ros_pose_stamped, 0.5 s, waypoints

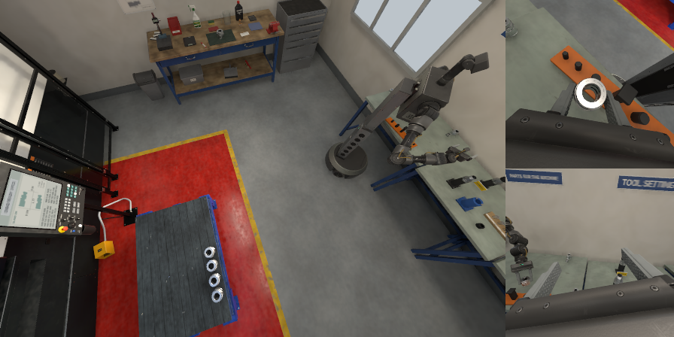R 449 -314 1291, 60 80 -7, 78 -56 28, 110. L 305 151 925, -5 -67 -74, -100 8 0, 51. Base. Camera -566 -1685 2422, -22 33 -92, 85 53 -1
right_pose: {position: {x: 0.4495, y: -0.3135, z: 1.2910}, orientation: {x: -0.600, y: -0.419, z: -0.647, w: 0.215}}
right_gripper: {position: 0.1100}
left_pose: {position: {x: 0.3053, y: 0.1508, z: 0.9252}, orientation: {x: 0.634, y: -0.685, z: 0.245, w: 0.263}}
left_gripper: {position: 0.0513}
base: {forward: 0.0000, left: 0.0000, turn_left: 0.000}

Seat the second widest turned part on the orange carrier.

right_pose: {position: {x: 0.4490, y: -0.3131, z: 1.2918}, orientation: {x: -0.600, y: -0.419, z: -0.647, w: 0.215}}
left_pose: {position: {x: 0.2894, y: 0.1008, z: 0.9072}, orientation: {x: 0.507, y: -0.782, z: 0.200, w: 0.303}}
left_gripper: {position: 0.0416}
base: {forward: 0.0001, left: 0.0000, turn_left: 0.000}
